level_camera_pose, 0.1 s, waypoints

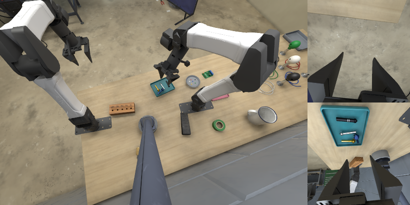R 65 514 330, -43 81 -39, 66 -1 -75, 55. L -393 496 436, 5 100 0, -97 5 -23, 75. Camera 619, 0 93 36, 100 0 0
R516629332457581461566499425055 L402624359505600500403505477075

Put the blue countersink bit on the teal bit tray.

hold
